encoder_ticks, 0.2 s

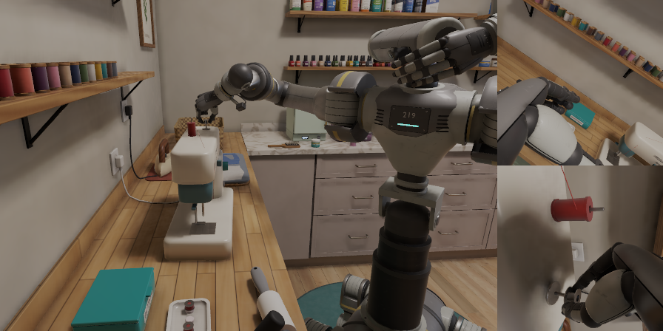R joints 100 119 -74 133 -131 100 -156, 264 -593 321, -40 -52 -76, 81 -58 -3, 7, tips 14 25 105, 13 51 106, 5 38 54, -8 35 48, -18 35 44. L joints 83 42 -19 138 -90 84 -66, 374 46 509, -12 -90 -41, -99 8 12, 81, tips 13 10 103, 18 -89 104, 3 -89 105, -11 -90 102, -24 -88 86. Torso joints 267. Camera 1038 233 517, -73 -61 -30, -64 77 0
3180,3403,1207,3556,554,3185,277,7,14,25,105,13,51,106,5,38,54,-8,35,48,-18,35,44,2994,2531,1831,3617,1028,3000,1295,81,13,10,103,18,-89,104,3,-89,105,-11,-90,102,-24,-88,86,267

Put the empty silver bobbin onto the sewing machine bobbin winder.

3139,3409,1222,3559,559,3164,299,0,14,34,103,14,44,104,5,38,54,-8,35,48,-18,35,44,2996,2531,1831,3616,1028,3001,1295,81,13,10,103,18,-89,104,3,-89,105,-11,-90,102,-24,-88,86,267
